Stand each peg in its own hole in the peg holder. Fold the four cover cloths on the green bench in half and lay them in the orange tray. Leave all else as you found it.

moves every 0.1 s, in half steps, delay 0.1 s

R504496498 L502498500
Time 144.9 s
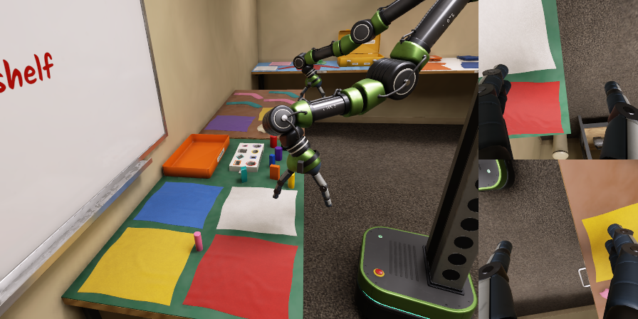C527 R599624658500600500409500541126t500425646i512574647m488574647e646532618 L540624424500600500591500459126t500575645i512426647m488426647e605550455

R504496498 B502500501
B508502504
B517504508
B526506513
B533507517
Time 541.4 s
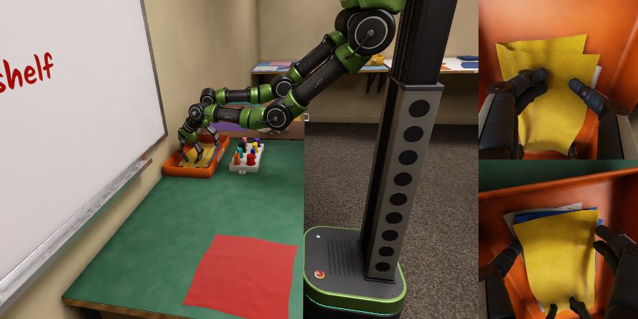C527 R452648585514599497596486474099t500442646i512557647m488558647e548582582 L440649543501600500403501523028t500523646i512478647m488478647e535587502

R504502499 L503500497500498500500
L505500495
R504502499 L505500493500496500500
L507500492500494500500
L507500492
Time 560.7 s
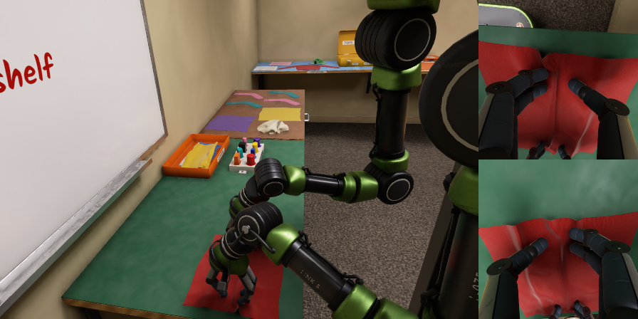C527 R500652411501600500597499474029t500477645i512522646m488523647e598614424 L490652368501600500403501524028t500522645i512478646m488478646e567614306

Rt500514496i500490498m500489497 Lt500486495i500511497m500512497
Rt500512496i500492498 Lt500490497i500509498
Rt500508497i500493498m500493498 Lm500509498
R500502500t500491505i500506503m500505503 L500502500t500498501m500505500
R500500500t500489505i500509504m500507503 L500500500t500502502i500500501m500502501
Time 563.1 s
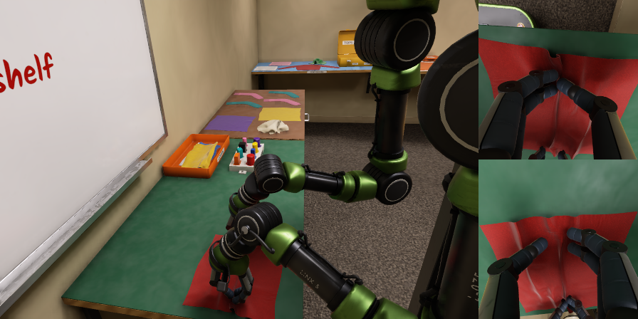C527 R500649410502600500597498474026t500477645i512520647m488520647e597614423 L490652368501600500403501524000t500507643i512491645m488493645e567614306

R498498490
R497498488t500497501i500503500m500503500
R497500488
R498502490t500498500m500502500
R498506492 L502502500i500501500
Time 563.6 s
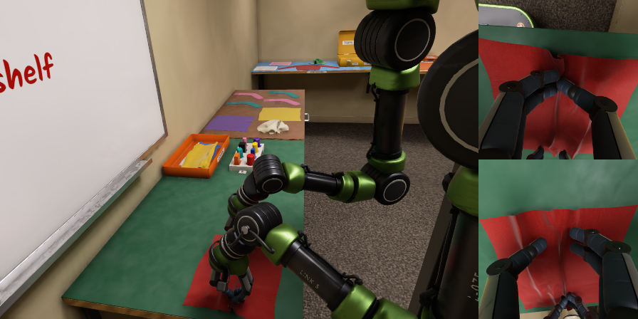C527 R499648408502600500597498474032t500475646i512524647m488524647e596614423 L490652368501600500403501524000t500507643i512493644m488493645e567614306

R501510496
R502512498
R502512500
Lt500499500
hold
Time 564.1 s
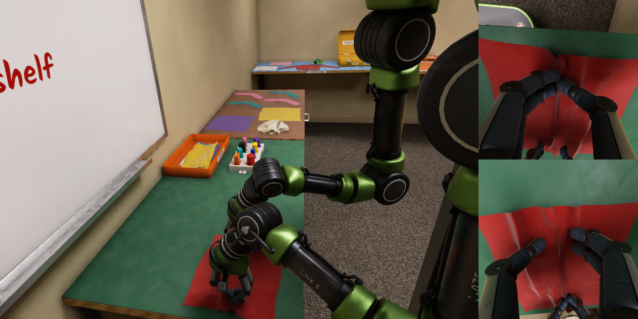C527 R499650407502600500597498474034t500474645i512524647m488525647e596614424 L490652368501600500403501524000t500507643i512493645m488493645e567614305

hold
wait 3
R502504500
R502506500
R502510500
R502510500
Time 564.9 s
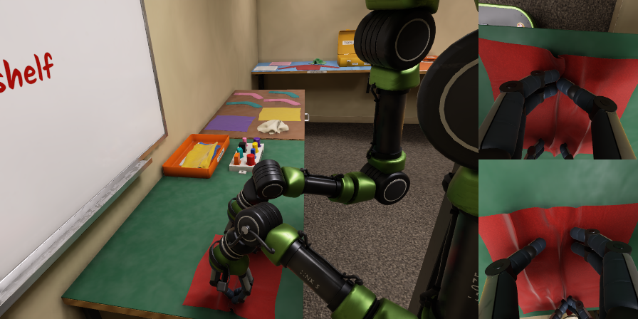C527 R499651407502600500597498474034t500474645i512524647m488525647e596614424 L490652368501600500403501524000t500506643i512493645m488493645e567614305

R502510500
R502512500t500499500
hold
R502508500 Li500501500
Rt500499501
Rt500500501i500499500m500499500
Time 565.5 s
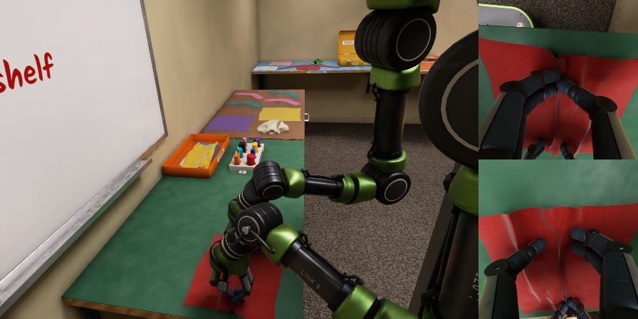C527 R499652407502600500597498474034t500474645i512525647m488525647e596614424 L490652368501600500403501524000t500507643i512493645m488493645e567614305

Rt500504499i500495499m500495499 Lt500498500m500502500
Rt500509498i500492498m500492498
R502506500t500510497i500491498m500491498
Rt500512496i500491497m500490497 Li500502499
R504506499t500509497i500493498 Lt500498499
R500506500t500503500i500497500m500496500 Lm500503499
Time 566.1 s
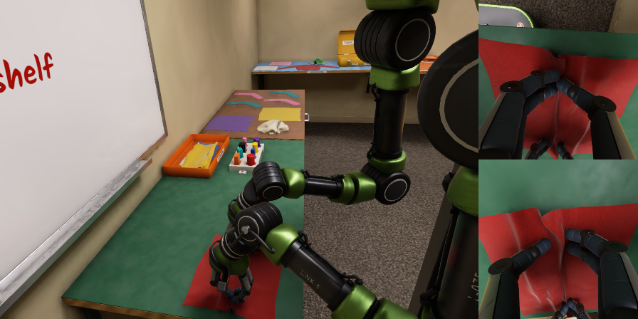C527 R499652407502600500597498474017t500484642i512516645m488518645e596614424 L490652368501600500403501524000t500506643i512493645m488493645e567614305

Rt500491504i500508503m500506503 Li500502500
R500506500t500492504i500507503m500505503
Rt500492504i500508503m500505503
Rt500495502i500503501m500503501
Rt500500501i500499501m500499501
Rt500504499i500495499m500496499
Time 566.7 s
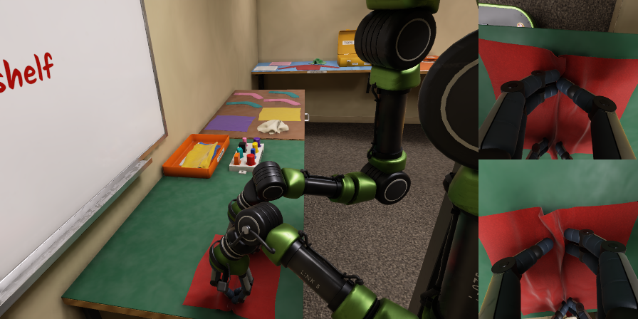C527 R499652407502600500597498474015t500485643i512516645m488517645e596614424 L490652368501600500403501524000t500506643i512494645m488493645e567614305

R502508500500500498500t500509497i500492498m500492498
Rt500512496i500489497m500490497
R500506500t500511496i500490497m500490497
Ri500493498m500491498
Rt500502500i500497499m500494499
R498506500t500499502i500498501m500498501
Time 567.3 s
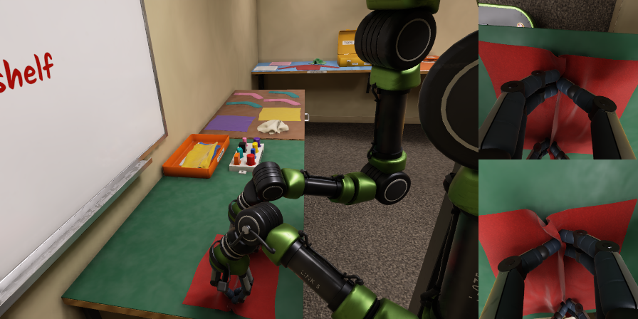C527 R499653407503600500597497474000t500495640i512508643m488510644e596614424 L490652368501600500403501524000t500506643i512494645m488493645e567614306

Rt500496502i500500501m500500501
Rt500496502i500501501
Rt500496502i500501501m500501501
Rt500496502i500502502
Rm500502502
Rt500495502i500503502
hold
Rt500496502
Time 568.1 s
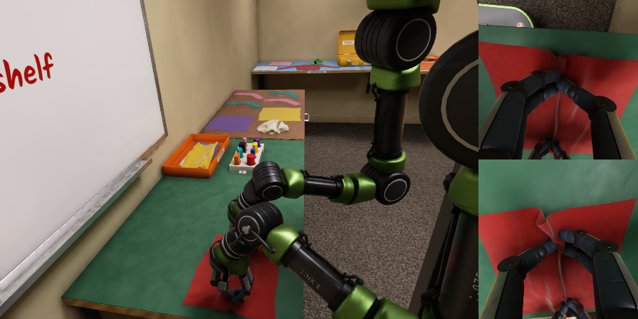C527 R499652407503600500597497474001t500492643i512509645m488511645e596614424 L490652368501600500403501524000t500506643i512494645m488494645e567614306

Rm500502501
Rt500498501i500501501m500501501
R500506500t500501500i500499500m500498500
R500504500t500502500i500498500m500497500
hold
Rt500502499
R500502500t500502499i500497499m500497499
hold
Rm500497499
R500504500
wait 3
Ri500499500
R500502500 L500502500
R500496500 L500496500
R500490500500500502500 L500490500
R500480500 L500482500
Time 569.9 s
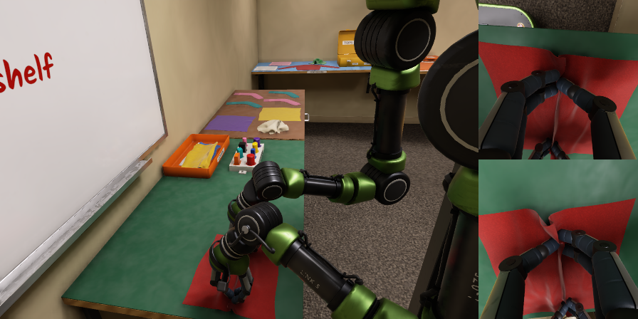C527 R499652407503600500597497474000t500493643i512507645m488509645e596614424 L490652368501600500403501524000t500506643i512494645m488494645e567614306

R502472500m500498500 L502474500
R502468498500500502500 L504470501500500502500i500502499
R502468498501500504500 L502468502
R502468498 L502468502
R502468500i500498500 L502470502
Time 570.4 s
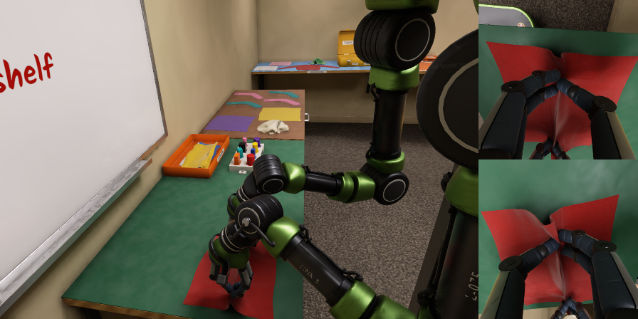C527 R499647407501600500597499474000t500493643i512507645m488508645e595614424 L490647368501600500403501524000t500506643i512494645m488494645e567614306

R500474498500500502500 L502476502
R500480498 L502482502
Rt500502500i500498499m500498499 L502488500
R502494500 L502494500
hold
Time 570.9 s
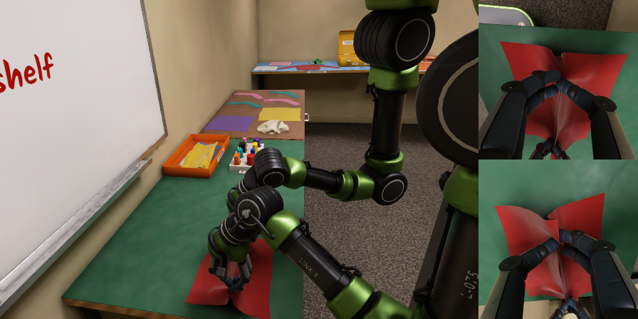C527 R498642407500600500597500474000t500493643i512506645m488508645e594614423 L490643368501600500403500524000t500506643i512494645m488494645e565614307

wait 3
R502494500t500502499 L502494500
R502488500 L502488500
R500476500 L500476500500498502500
R500466500 L500466500
R498456498 L500456500500496502500
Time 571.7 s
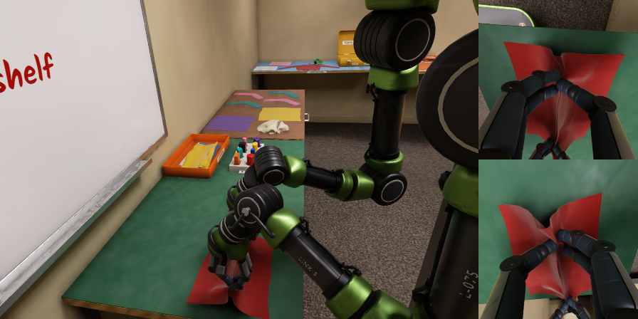C527 R498641407500600500597500474000t500493643i512506645m488508645e594614423 L490641368501600500403501523000t500506643i512494645m488494645e565614308

R498448498 L500450502
R496444499 L500444502500496500500
R496444501 L500444502500496500500
R494442501 L496442501500496500500
R490444502 L492444502500496500500
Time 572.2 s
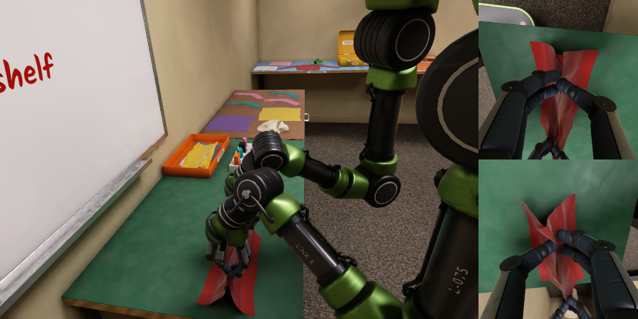C527 R497631407500600500597500474000t500493643i512506645m488508645e589615422 L489631368500600500402500521000t500506643i512494645m488494645e562615311

R482444502 L482444504500496500500
R472446504500502500500 L475446506498496500500
R464446506 L465446508498496502500
R457448510500502502500 L459448509498496502500
R453450511 L453450511500496502500
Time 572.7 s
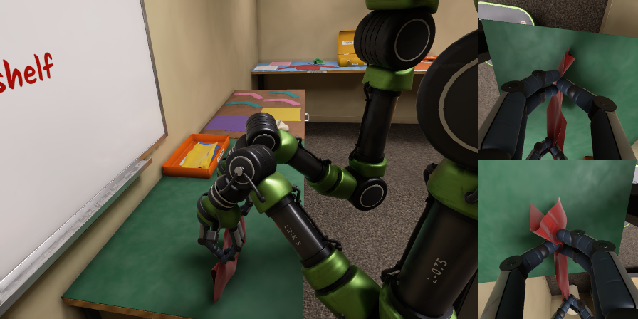C527 R493619407500600500596500474000t500493643i512506645m488508645e578615419 L485620369499600500402499518000t500506643i512494645m488494645e554614318

R451452511500502502500 L451452511500496502500
R445458510 L445458510
R439464512500502502500 L439464512500498502500
R432474515 L431474513500498502500
R426482517 L426482517500498502500
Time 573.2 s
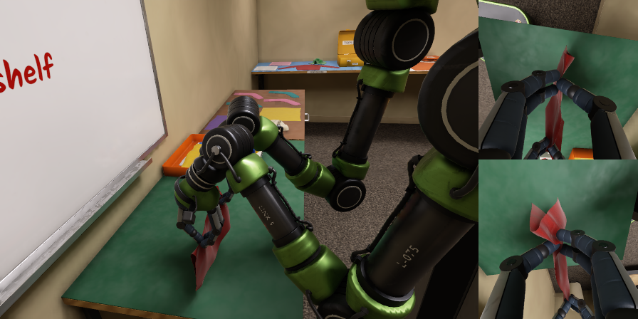C527 R482610410499600500596501473000t500493643i512506645m488508645e563612417 L474611372498600500401498516000t500506643i512494645m488494645e542612327

R422486516 L422488518500498502500
R420488516500500502500 L420488518
R420488516 L420488516500498502500
R418490518501502504500 L420488516
R420490518 L420490516500498502500
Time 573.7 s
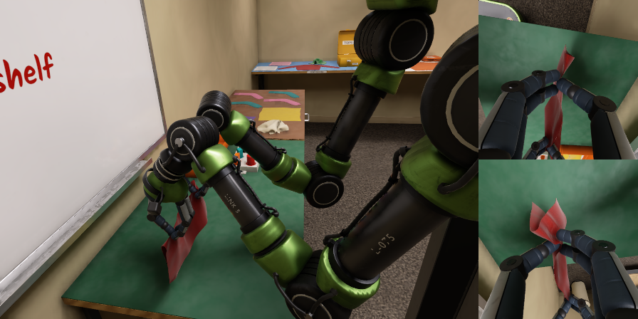C527 R466607413499600500596502472000t500493643i512506645m488508645e549608416 L458608375498600500401498515000t500506643i512494645m488494645e530608334

R420488516 L420490516
R420488516 L420488516500498502500
R418488516 L420488516
R420490518 L420488516500498502500
R420488518 L420488516
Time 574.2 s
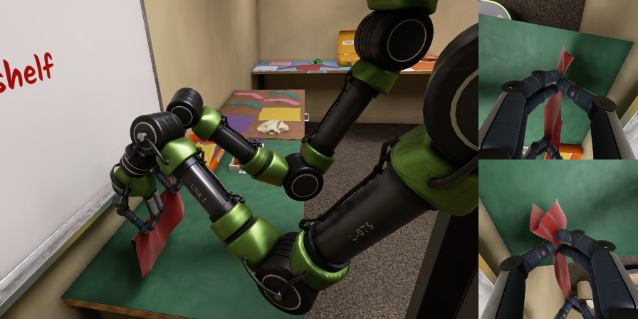C527 R448605417498600501596502471000t500493643i512506645m488508645e536601417 L441606379498600500401498513000t500506643i512494645m488494645e519601339

R428490516 L426488517501498504500
R436490514m500498500 L436490514
R451492509501502504500 L451492511
R467494507 L469494507
R484496504 L484496504
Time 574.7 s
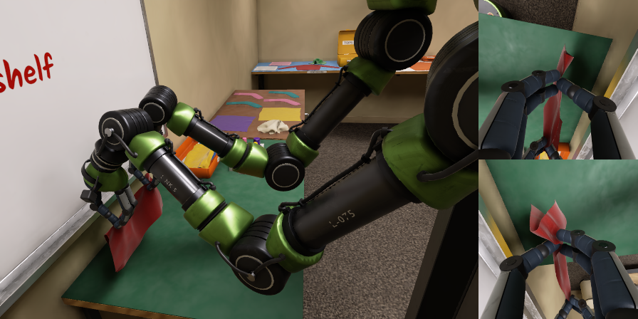C527 R432604420497600501596503471000t500493643i512506645m488508645e524594418 L425604382496600500401496512000t500506643i512494645m488494645e508593343

R494496501i500498499m500498499
hold
hold
Rt500503499
hold
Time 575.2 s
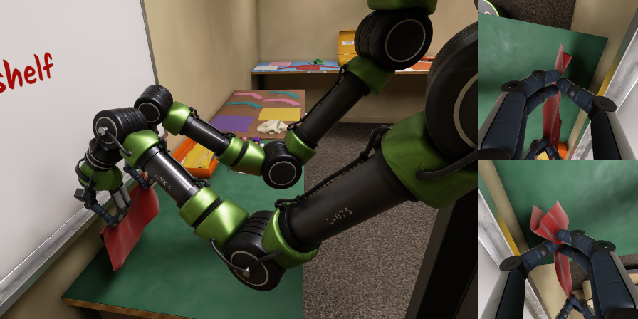C527 R431603421496600501595504471000t500493643i512506645m488507645e524593418 L423604383496600500401496512000t500506643i512494645m488494645e507593343

hold
hold
hold
hold
hold
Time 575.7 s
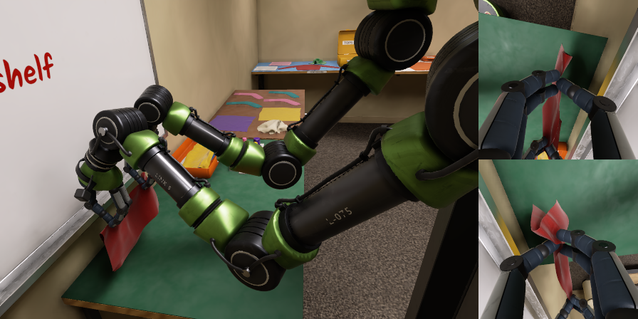C527 R431604421496600501595504471000t500493643i512506645m488508645e524593418 L423604383496600500401496512000t500506643i512494645m488494645e508593343

B500499500
B500495500
L502498500 B500488500
B500480500
B500473500
B500466500
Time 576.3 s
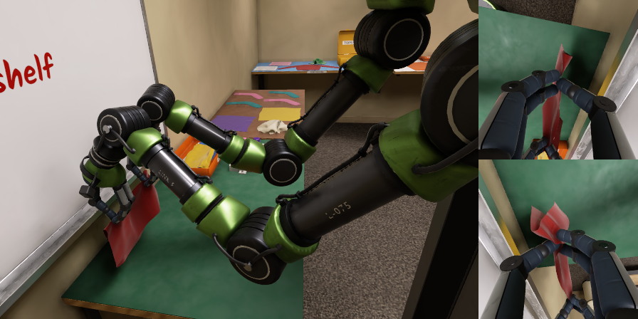C527 R432603425496600501595504471000t500493643i512506645m488508645e525593422 L424604387496600501401496512000t500506643i512494645m488494645e508593347

B500460501
B500453501
B500448501
B500442500
B500438500
